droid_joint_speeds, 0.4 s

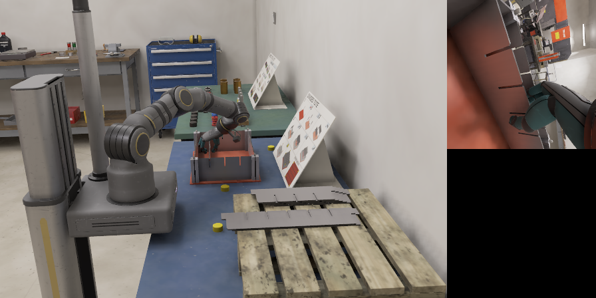R joints -63 70 -27 48 -108 -88 21, 286 499 850, -6 46 -89, -100 -3 6, 18, tips 13 24 104, 20 55 105, 6 54 105. Torso joints 532. Base. Camera 293 -1250 1444, 3 95 -32, 100 -4 -3

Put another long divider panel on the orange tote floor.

[-0.02, -0.25, -0.05, 0.01, -0.05, -0.16, 0.18, 0.78, 0.000, 0.000, 0.000, 0.000, 0.000, 0.000, 0.000, 0.000, 0.000, 0.000, 0.000, 0.000, 0.000]
